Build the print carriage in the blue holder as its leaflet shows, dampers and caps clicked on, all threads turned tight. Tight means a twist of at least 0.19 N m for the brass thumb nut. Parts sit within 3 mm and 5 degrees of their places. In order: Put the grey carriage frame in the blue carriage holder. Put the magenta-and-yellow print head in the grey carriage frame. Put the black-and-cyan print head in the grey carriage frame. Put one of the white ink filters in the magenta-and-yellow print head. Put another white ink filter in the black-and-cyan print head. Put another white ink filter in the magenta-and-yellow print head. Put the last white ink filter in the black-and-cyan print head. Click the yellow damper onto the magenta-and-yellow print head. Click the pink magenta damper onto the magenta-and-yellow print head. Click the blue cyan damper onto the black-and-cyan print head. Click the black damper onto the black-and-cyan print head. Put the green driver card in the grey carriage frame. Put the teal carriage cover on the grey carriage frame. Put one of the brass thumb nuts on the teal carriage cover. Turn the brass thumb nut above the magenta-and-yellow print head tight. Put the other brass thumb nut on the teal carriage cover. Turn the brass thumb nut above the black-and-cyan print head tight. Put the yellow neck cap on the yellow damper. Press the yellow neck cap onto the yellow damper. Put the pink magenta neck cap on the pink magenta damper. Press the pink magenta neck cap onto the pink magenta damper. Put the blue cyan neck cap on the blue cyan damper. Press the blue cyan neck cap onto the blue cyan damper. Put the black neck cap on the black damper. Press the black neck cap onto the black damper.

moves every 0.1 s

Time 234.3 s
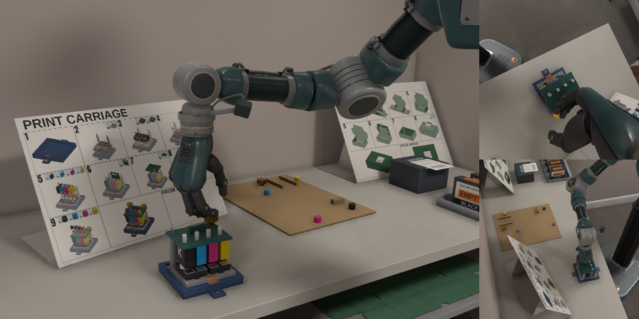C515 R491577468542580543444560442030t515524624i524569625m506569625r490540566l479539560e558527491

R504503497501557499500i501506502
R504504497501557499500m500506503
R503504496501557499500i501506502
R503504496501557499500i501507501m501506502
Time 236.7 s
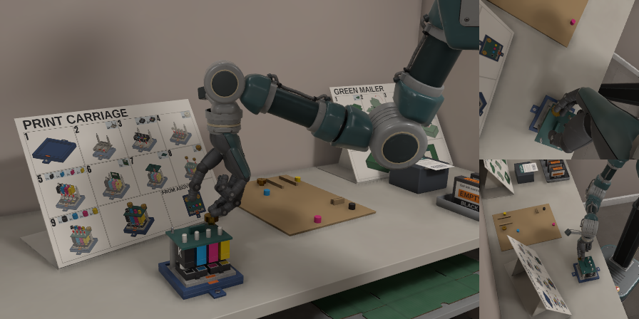C515 R485576464445580477574560530036t515524624i524575626m506575627r490540566l479539560e571545467

R502497497499456500500i500502500m500499500
R502498498499446500500i500495499m500495498e500484538
R502499498500444500500i500494499m500495498
R503500498500444500500i500495499
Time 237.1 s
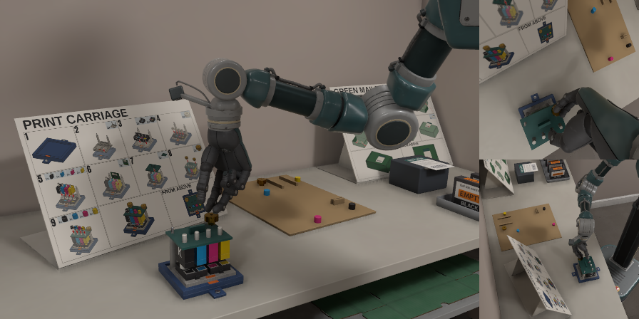C515 R487575462477580445532560573032t515524624i524571626m506571626r490540566l479539560e571539480

R503500497499443500500
R503499498499443500500m500499500
R502499499500444500500
R502499500500444500500e487480520
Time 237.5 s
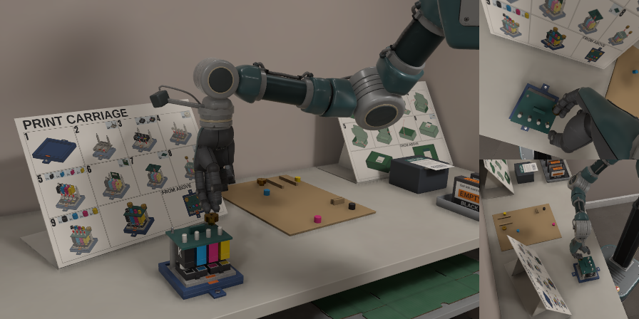C515 R490576462525580445468560573031t515524624i524570625m506570625r490540566l479539560e567532491

R503499500500444500500
R503499501499443500500
R502500501499443500500
R501500501500444501500
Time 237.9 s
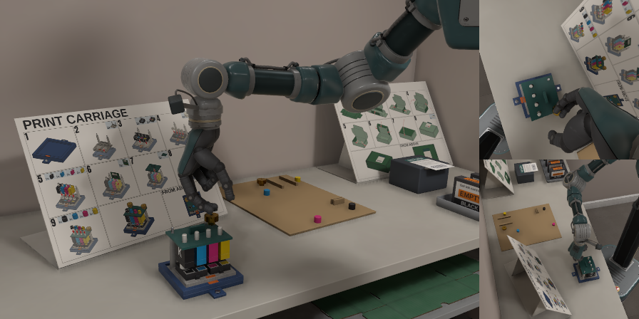C515 R492576464558579481425561525031t515524624i524570625m506570625r490540566l479539560e562524496

R501500501500444501500
R501499501500444500500
R500499501499444500500
R499500501499443500500e489486506
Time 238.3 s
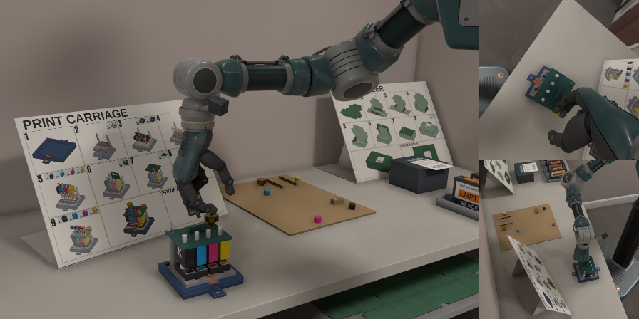C515 R492576467553580529431560461031t515524624i524570625m506570625r490540566l479539560e556519499

R499500501500443500500
R499500500500444500500
R499500499499444500500
R498499500499444500500
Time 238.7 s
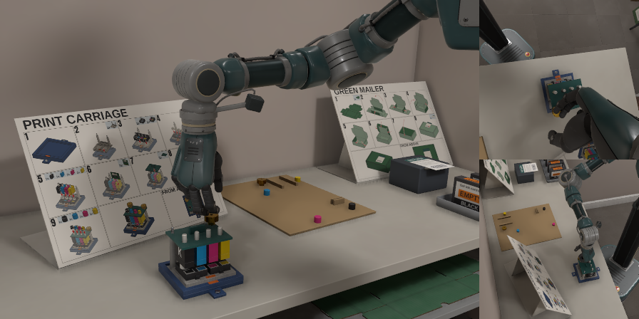C515 R490576469515580558482560422031t515524624i524570625m506570625r490540566l479539560e553514501

R498499499500443500500
R498500499500443500500
R498500498499444500500
R498500498499444500500
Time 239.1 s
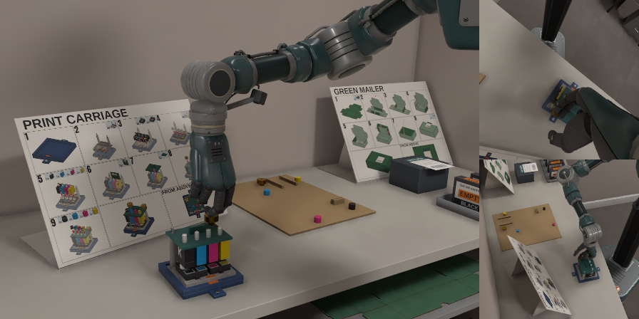C515 R487576468467580550545560433031t515524624i524570625m506570625r490540566l479539560e553510504

R498500497500444500500e502485511
R499500497500443500500
R499500497500447500500
R500504497500467500500
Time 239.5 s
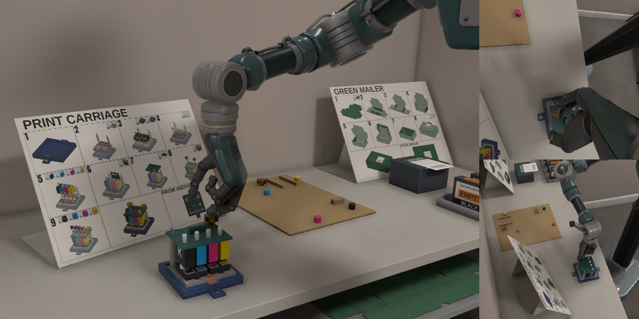C515 R485576466441580512578560483031t515524624i524570625m506570625r490540566l479539560e555504509

R500507498500491500500
R501507499500521499500
R500503500500544500500
R500502501501555500500m500503501
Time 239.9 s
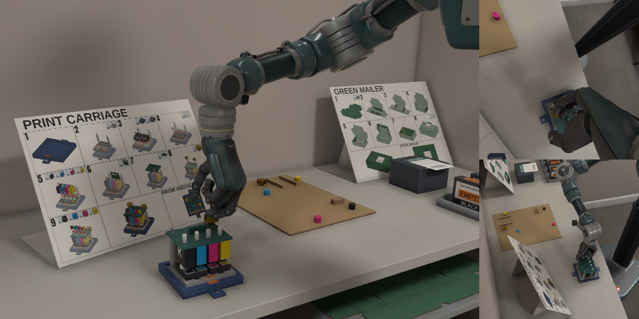C515 R486578467450580532567560456028t515524624i524568625m506567625r490540566l479539560e554506507

R501502501501558500500i500503501
R502502501501558500500m500504501
R503502501501558500500i500504501
R504503500501558500500m500505501
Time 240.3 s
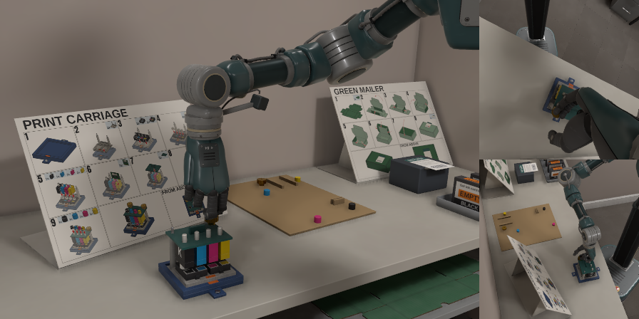C515 R488578469490580559514560421029t515524624i523568625m506568624r490540566l479539560e553512502

R504503499501558501500i501505501m500505502e502510493
R504502499501558501500
R504502499501558500500i501506501
R504503498500558499500i501506501m500505502
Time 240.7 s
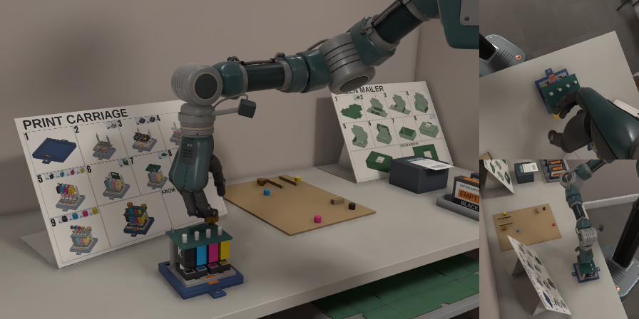C515 R490577468537580547451560436029t515524624i523568625m506569625r490540566l479539560e554516500

R504503497501558499500m500506502
R504503497501558499500i501506501
R504504497501558500500
R504504496501558499500i502506501
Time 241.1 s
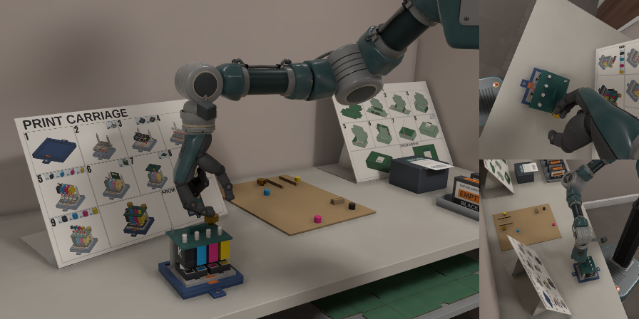C515 R492577466559580505420559493030t515524624i523569625m506569625r490540566l479539560e558521498

R503504496500558499500i502507501
R502504496500558499500m501506502e514514494
R502504495500558499500e514514493
R502504495500557498500
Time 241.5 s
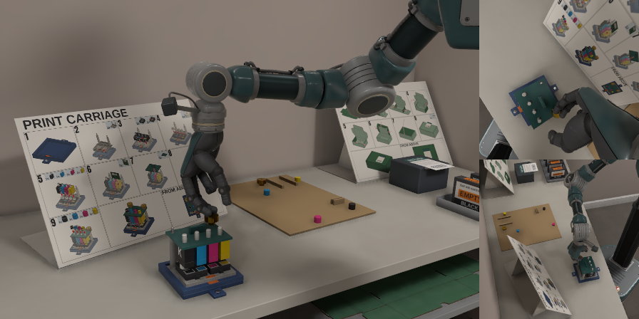C515 R491577464543580459441560554030t515524624i524569625m506570625r490540566l479539560e564526495

R501504495500557498500
R500505496500558499500
R500505496500558499500i500506501m500505502
R499505496500558499500
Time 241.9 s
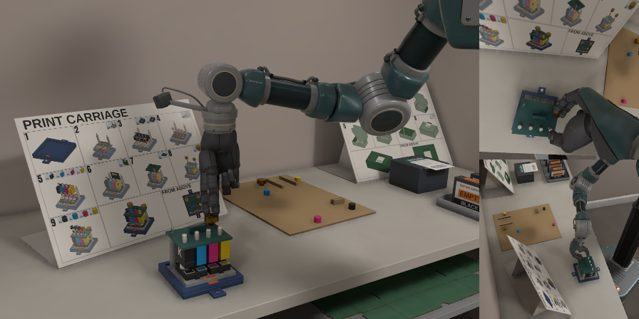C515 R488577462500580440500560580031t515524624i524570625m506570625r490540566l479539560e569534488

R499505497499558499500
R500505497499558500500e508519471
R500505498499558500500m501505502e506517468
R500506498499557499500e502516463
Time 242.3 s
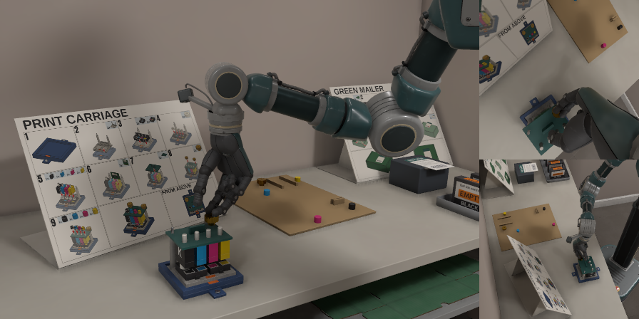C515 R486577464455580460559560554031t515524624i524570625m506570625r490540566l479539560e572542476

R500506498499554499500e500514462
R500506498500535499500
R500506498500514500500
R501506498499504500500
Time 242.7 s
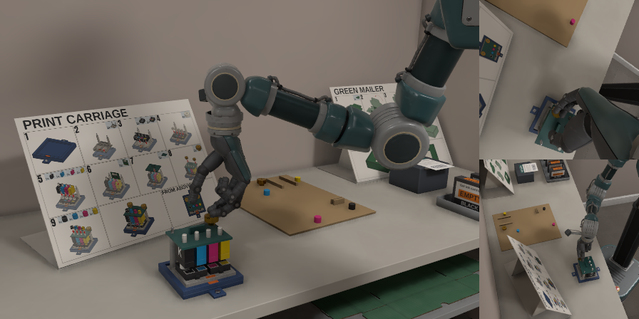C515 R485577465444580481576560527031t515524624i524570625m507570625r490540566l479539560e571545466

hold
hold
R500499497m500505503
R500494497500497500500
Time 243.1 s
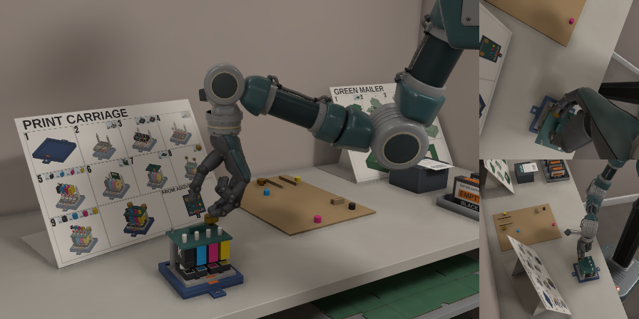C515 R485576464444580480576560526033t515524624i524573626m507572627r490540566l479539560e571545466

R501495497500477500500i500505501
R503497498500457500500i500499500m500500499
R503498499499446500500i499495499m500497498e502485539
R502499498499444500500m500496498
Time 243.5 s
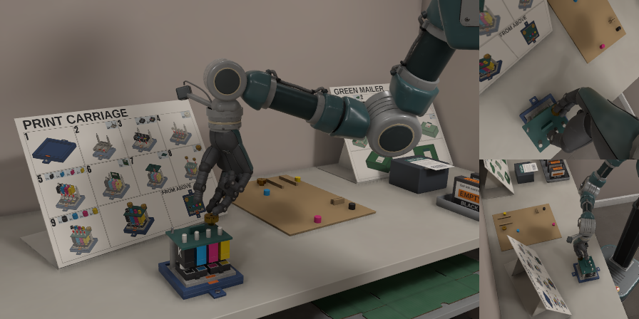C515 R487575463466580451546560565033t515524624i524572626m507572626r490540566l479539560e571541476

R502500498499444500500
R503500497499444500500
R503499498500443500500e491479527
R503499499500443501500
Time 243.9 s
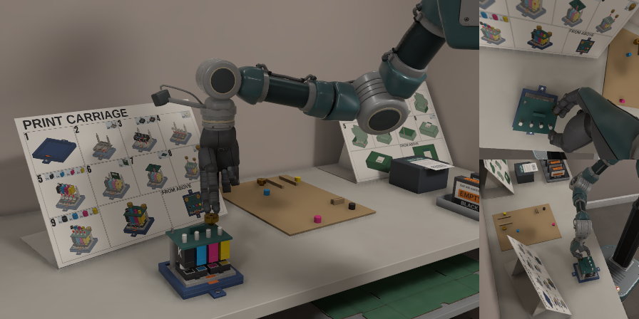C515 R489576462514580441483560578031t515524624i523570625m507570626r490540566l479539560e569534489

R503499500499444500500
R503500500499444500500
R502499500500443500500
R502500501500443500500
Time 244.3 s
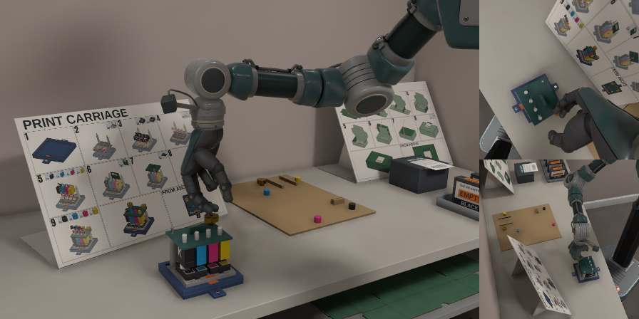C515 R492576464553579470431561540031t515524624i523570625m507570626r490540566l479539560e563526495

R501500501500444501500
R501500501500444501500
R501499501500444500500
R500499501499444500500e487485507
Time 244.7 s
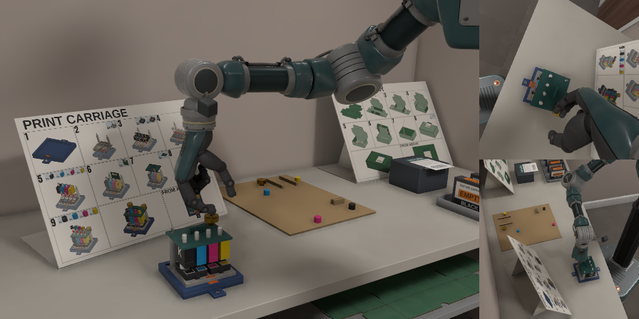C515 R492576466558579518424561477031t515524624i523570625m507570626r490540566l479539560e558520498

R499500501499443500500
R499500501500443500500
R499500500500444500500
R499499500500444500500
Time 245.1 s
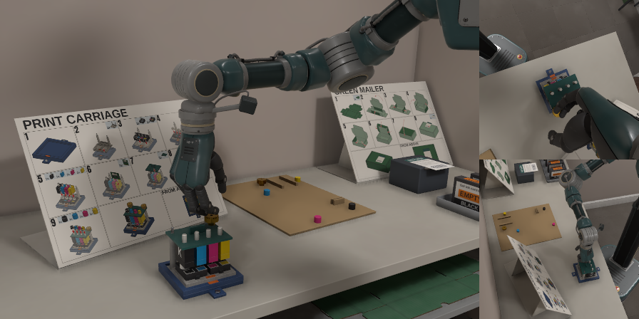C515 R490576469526580555466561428031t515524624i523570625m507570626r490540566l479539560e554515500

R498499500499444500500
R498500499499443500500
R498500499500444500500
R498500498500444500500
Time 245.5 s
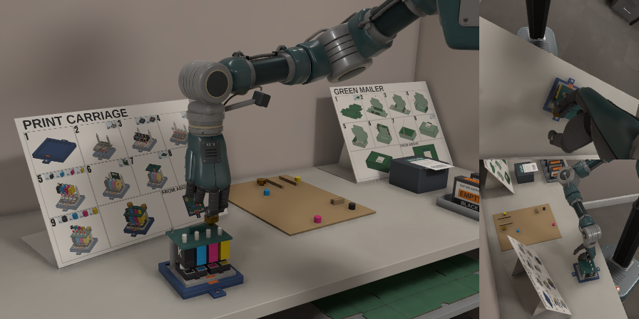C515 R487576469478580556530560426031t515524624i523570625m507570626r490540566l479539560e553511503

R498500497500444500500
R499500498500443500500
R499499497500443500500e501483511
R499500497500447499500
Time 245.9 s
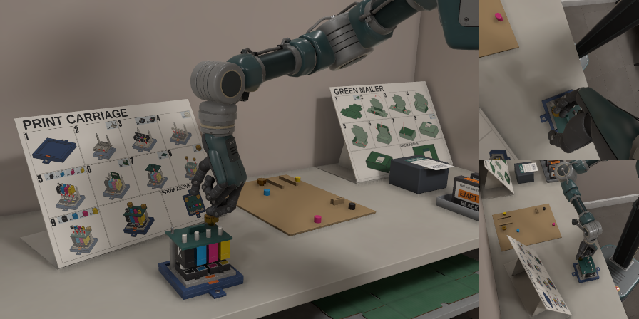C515 R485576467444580521575560472031t515524624i523570625m507570626r490540566l479539560e554505508

R499504497500467499500
R500508498500491500500
R501506499500521500500
R501504500500544500500m500501500
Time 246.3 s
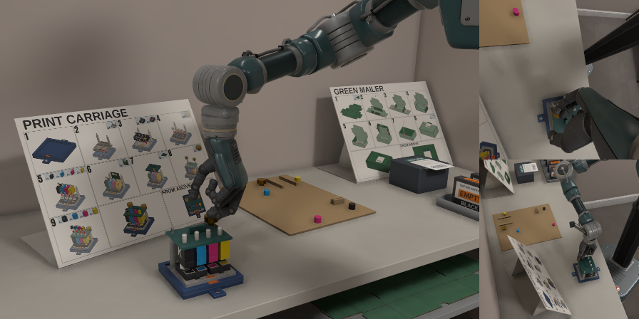C515 R486578467444580522575560471029t515524624i523568625m506568625r490540566l479539560e554504508

R500503501500555500500
R501502501501558500500i501503501m500503501
R502502501501558500500m500504501
R503502501501558500500i501504501
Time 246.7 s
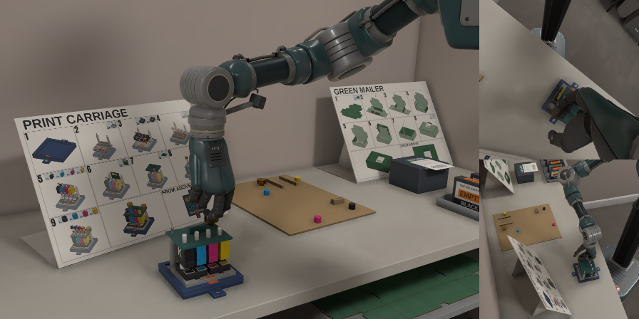C515 R487578469478580555530559426028t515524624i523567625m507568624r490540566l479539560e553510504

R503502500501558501500i501505501m499505502
R504503500501558500500
R504503499501558500500i502505501m499505502
R504503499501558500500i502506501m500506502
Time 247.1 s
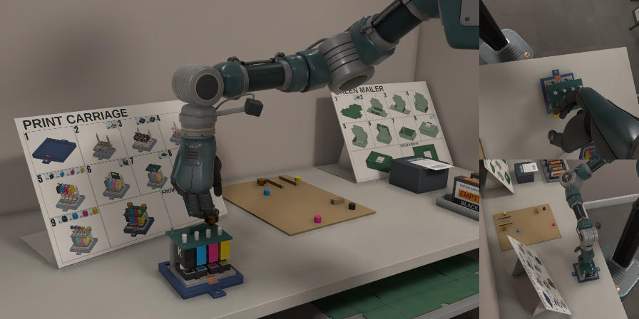C515 R490578469526580554466560428029t515524624i524568625m506568625r490540566l479539560e554515500

R504503498501558500500
R504503498501558500500i501506501m500506502e508510496
R504503497501558499500i501507501m500506502e509510497
R504503497501558499500m500507502
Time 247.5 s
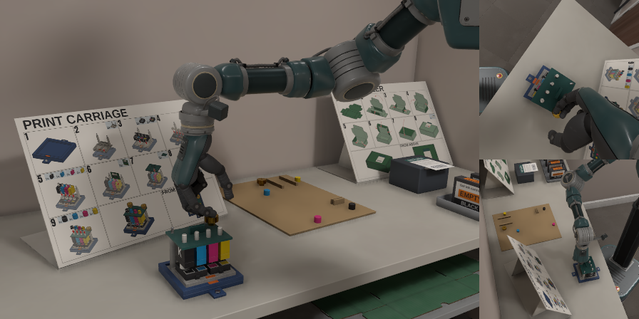C515 R492578467557580517424560476030t515524624i524569625m506569625r490540566l479539560e557519498

R503504496501558499500
R502504496501558499500m501506502
R502504496500558499500i501507501
R502504496500558499500
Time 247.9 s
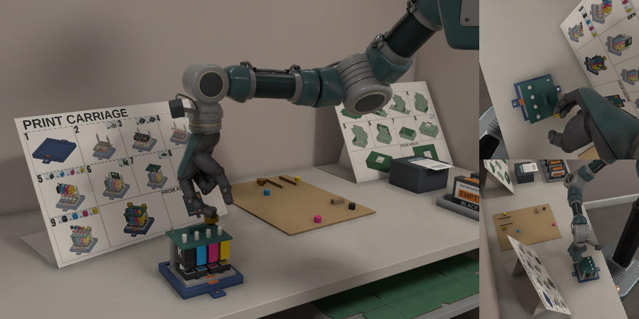C515 R491577464551580469431560540030t515524624i524569625m506569625r490540566l479539560e562525496

R501504496500558499500
R501504496500558499500m501506502
R500504496500558499500e514517484
R500505496500558499500m501506502e512517481
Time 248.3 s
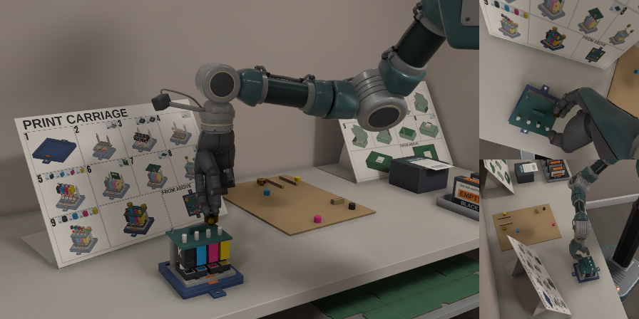C515 R489577462512580441483560578031t515524624i524570625m506570625r490540566l479539560e568532490

R499505497500558499500i500507502m501506503e511519477
R499505497499558499500e509520472
R499505498499558499500e508519469
R500506498499558499500i500507501e505518465
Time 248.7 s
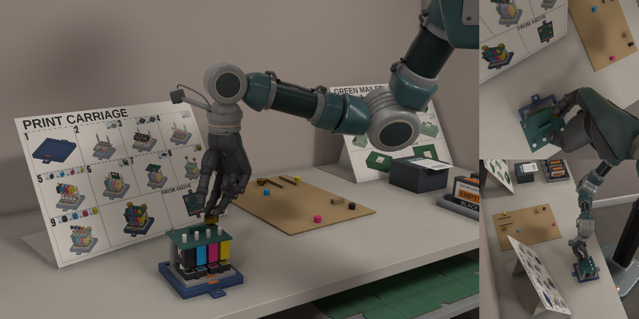C515 R486577463465580451546560565031t515524624i524570626m507570626r490540566l479539560e571540480

R500506499500558499500e503517462
R500506499500554499500i500507500e501515462
R501506498499535500500m500505501e500509475
R501506498499515500500
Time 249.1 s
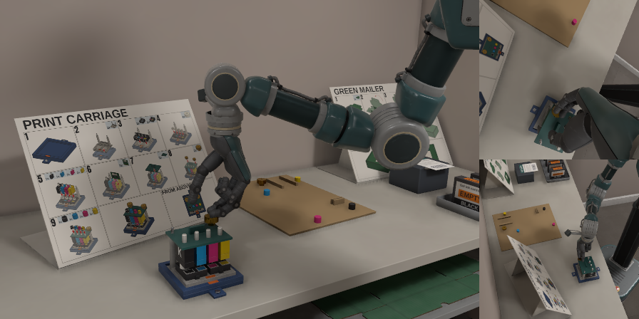C515 R485577465443580480575560527031t515524624i524570625m507570626r490540566l479539560e571545467

hold
hold
R501499497
R501494497500497500500i501507501
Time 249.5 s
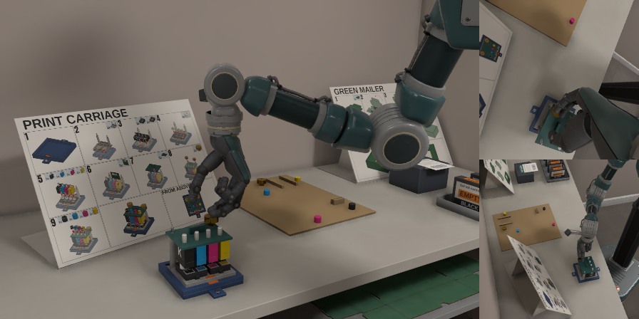C515 R485577464444580480576560526033t515524624i524573626m507573626r490540566l479539560e571545466

R502494498500478500500
R503497498500457500500i501500500m500499500
R503499498499446500500i500495500m500496499e501485538
R502500498499444500500i499494499m500495498
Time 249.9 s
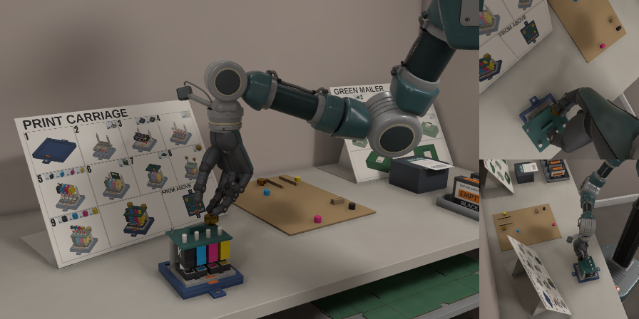C515 R487576463466580451546560565034t515524624i524573626m507572626r490540566l479539560e571542476

R502500498500444500500
R502499498500443500500
R503499498499443500500
R503499499499444500500e489479524
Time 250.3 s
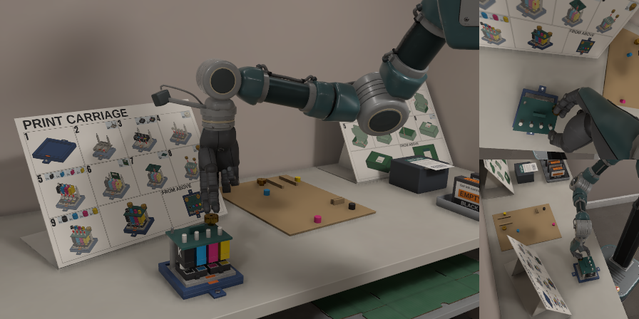C515 R489576462513579441483561578031t515524624i523570625m507570625r490540566l479539560e569534488

R503500500500444500500
R502500501500443500500
R502500500500443500500
R502499500500444500500
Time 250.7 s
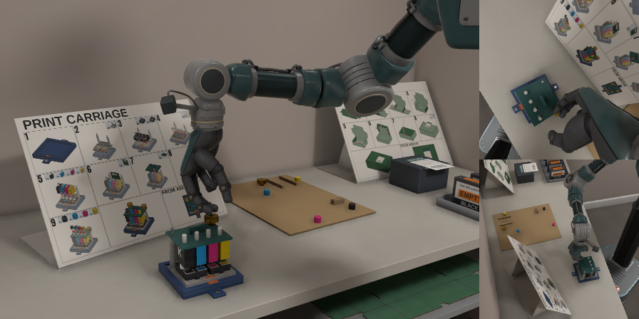C515 R492576464553579470431561540031t515524624i523570625m507570625r490540566l479539560e563526495

R502499501499444501500
R501499501499444501500
R501500502500444500500
R500500501500443500500
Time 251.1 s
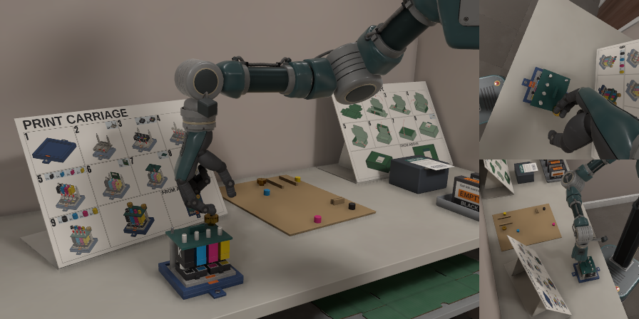C515 R492576467558579518424561477031t515524624i523570625m507570625r490540566l479539560e558520498

R499500501500443500500
R499499500500444500500e491486506
R499499500499444500500
R499500500499444500500
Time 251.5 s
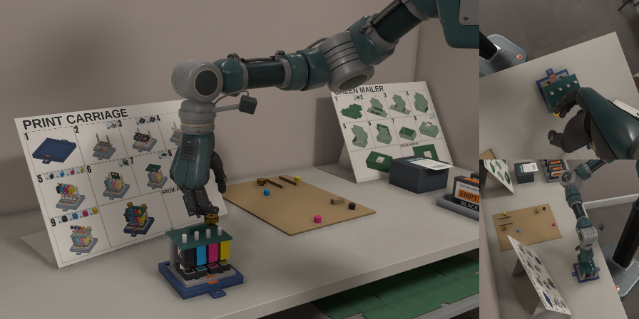C515 R490576469526580554466560428031t515524624i523570625m507570625r490540566l479539560e554515500

R498500500500444500500
R498500499500443500500
R498500499499443500500
R498500498500444500500
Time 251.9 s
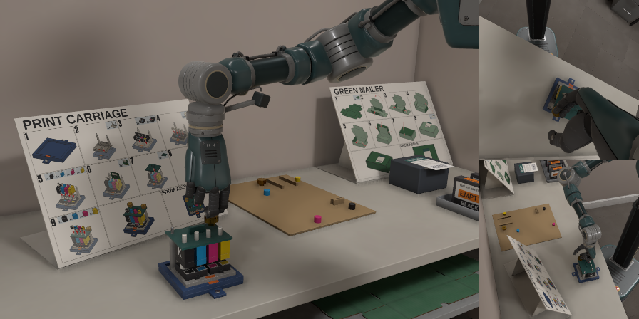C515 R487576469477580555530560426031t515524624i523570625m507570625r490540566l479539560e553511503

R498499498500444500500
R499500497500443500500
R499500497500443500500
R499501497500448499500
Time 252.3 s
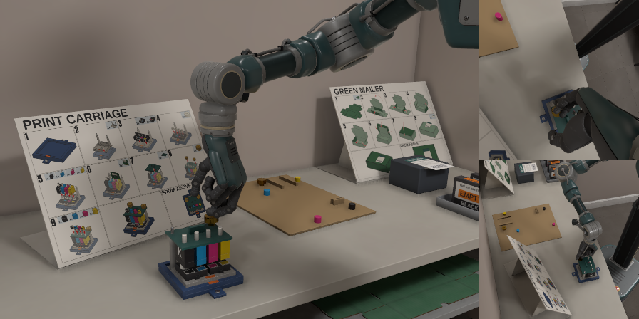C515 R485576467444580521575560472031t515524624i523570625m507570625r490540566l479539560e555506507

R499504497500467499500
R500507498500491500500
R501506499500521500500
R501503500500544500500m500501501e496509492
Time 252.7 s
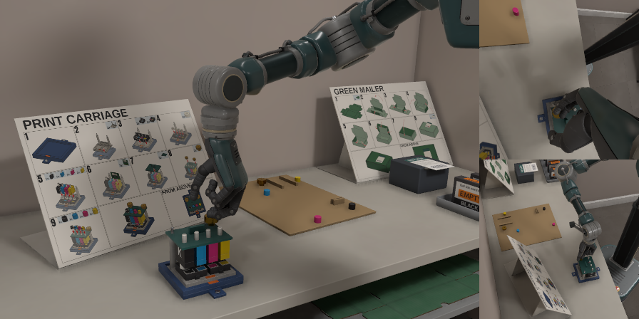C515 R486578467444580522575560470029t515524624i523567625m507568624r490540566l479539560e555505508

R500502500500555500500i501502501
R501502501501558500500i501503501m499503502
R502502501501558500500i501504501m499504502
R503502501501558500500i501504501
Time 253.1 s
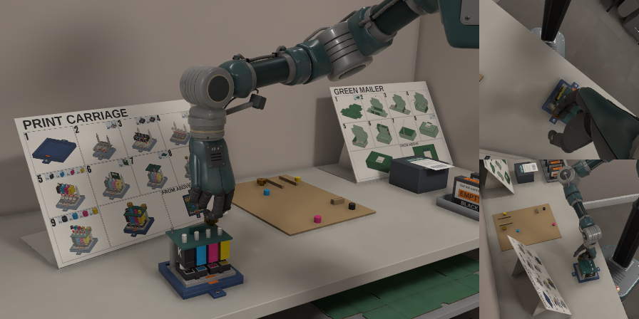C515 R487578469478580556530560426028t515524624i523568625m506567625r490540566l479539560e553510503

R503503500501558501500i501505501m500505502
R504503499501558501500
R504503499501558500500m500506502
R504503499501558500500i501506501
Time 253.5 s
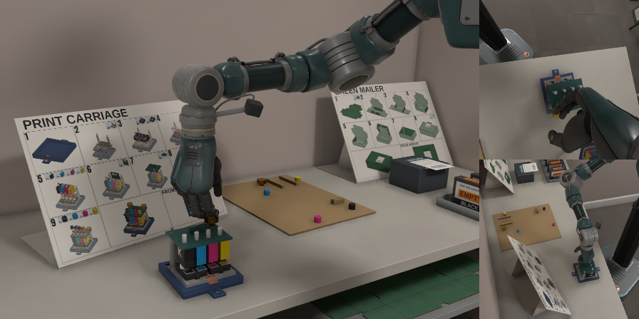C515 R490578469526580554466560428028t515524624i523568625m506567625r490540566l479539560e554515500

R504503498501558500500m500507502
R504503497501558500500i501507501
R504503497500558499500m500507502e509511497
R503503497500558499500m501507502
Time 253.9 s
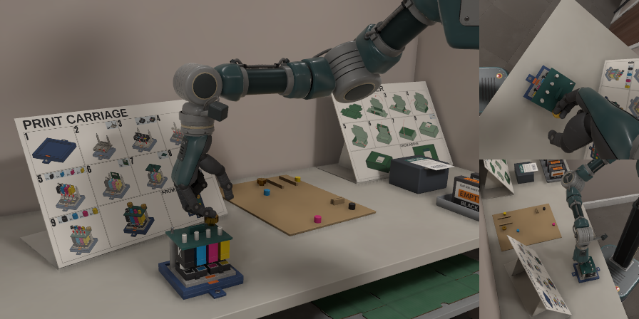C515 R492578467557580517423560476030t515524624i524569625m506569625r490540566l479539560e557520498

R503504496501558499500i501507501m501507502
R503504496501558499500i501507502m501507502
R502504496500558499500m501507502
R502504496500558499500m501507502
